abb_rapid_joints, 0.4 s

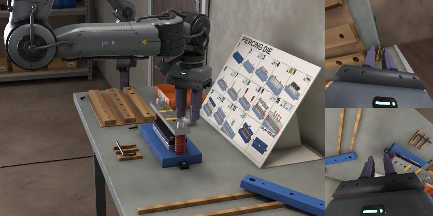R joints -16 -2 -2 111 -27 -96 -9, 329 -190 174, -1 0 -100, -61 79 0, 28. L joints 34 52 -85 50 -38 1 62, 342 541 14, 0 0 -100, 40 92 0, 24. Torso joints 673. Base. Camera -58 -1219 605, 28 89 -35, 96 -29 1
T_ROB_R: MoveAbsJ [-15.9,-1.9,-2.1,110.8,-26.7,-96.0,-9.4], vmax, fine, tool0;
T_ROB_R: g_MoveTo 28.4;
T_ROB_L: MoveAbsJ [34.1,52.2,-85.5,49.5,-37.7,0.6,62.4], vmax, fine, tool0;
T_ROB_L: g_MoveTo 24.0;
Set_torso [672.9];
Set_base [0.0,0.0,0.0];

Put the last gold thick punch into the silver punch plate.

T_ROB_R: MoveAbsJ [-17.4,-5.2,7.8,114.0,-23.3,-96.5,-16.8], vmax, fine, tool0;
T_ROB_L: MoveAbsJ [34.1,52.2,-85.5,49.4,-37.7,0.6,62.3], vmax, fine, tool0;
T_ROB_L: g_MoveTo 0.0;
Set_base [0.0,-0.1,0.0];
